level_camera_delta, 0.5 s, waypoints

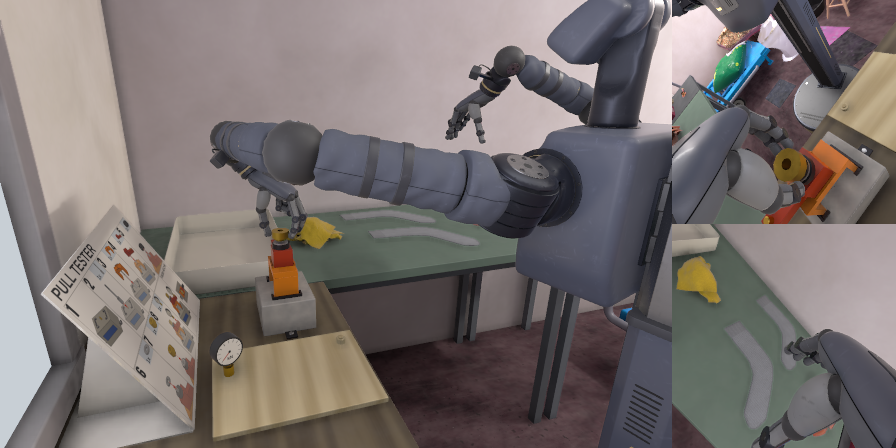R 365 139 1173, 0 100 0, -54 0 84, 96, tips 15 -12 123, 21 106 124, 4 106 125, -13 107 122, -28 104 102. L -124 295 833, 0 100 0, -99 0 12, 38, tips 15 -20 125, 23 -73 126, 6 -73 125, -10 -42 56, -22 -40 51. Base. Camera 505, 0 32 95, 100 1 0

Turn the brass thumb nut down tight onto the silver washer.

R500500499500500500500 L500500499501385501503t500501499i500499499m500499500r500501507l501501506 B500500500
